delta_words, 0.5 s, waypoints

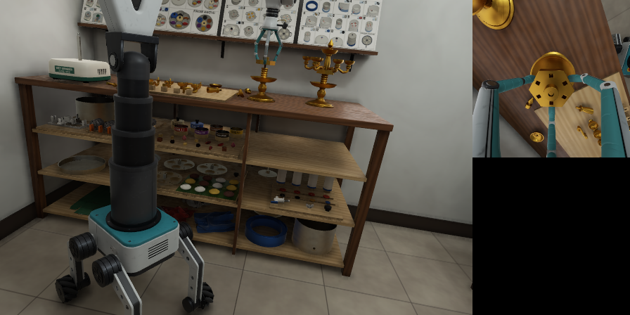R 152 22 1569, 0 100 5, -94 2 -35, 78, tips 0 -44 199, 39 24 199, -39 24 199. Base. Camera 1016, 3 33 94, 100 -10 0

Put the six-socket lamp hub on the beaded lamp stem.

R down 10 near 1 tipaway 1 tipright 1 close 15t500530494i459478488m541478488 B500500500
